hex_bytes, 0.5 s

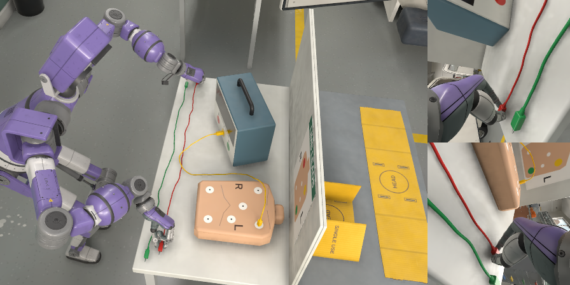R -116 1337 663, -8 79 -61, 99 0 -13, 2, tips 15 34 125, 16 59 127, 6 44 74, -10 40 66. L -13 1337 1493, 17 79 59, -96 -1 28, 2, tips 15 -35 125, 16 -60 125, 6 -43 74, -10 -40 66. Base. Camera 1353, 4 77 64, 100 -5 0

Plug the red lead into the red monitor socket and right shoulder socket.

78B80F74E7F08B2855FFF82291076D8347047628018027CD8008017CB80184A7808177DB836FFF8236EF7768388FB77D8017FE7CE8008067C8800800800
